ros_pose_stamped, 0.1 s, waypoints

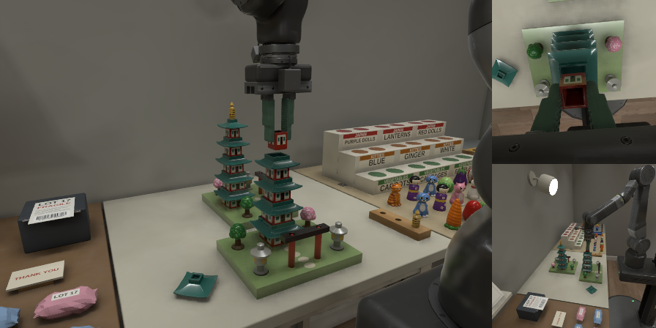R 416 85 232, 0 0 -100, 0 -100 0, 25. Base. Camera -72 392 333, 86 -43 -26, -45 -89 -2
pose: {position: {x: 0.4162, y: 0.0848, z: 0.2321}, orientation: {x: -1.000, y: -0.001, z: 0.000, w: 0.000}}
gripper: {position: 0.0250}
base: {forward: 0.0000, left: 0.0000, turn_left: 0.000}

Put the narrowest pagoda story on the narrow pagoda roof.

pose: {position: {x: 0.4162, y: 0.0854, z: 0.2309}, orientation: {x: -1.000, y: -0.001, z: 0.000, w: 0.002}}
gripper: {position: 0.0190}
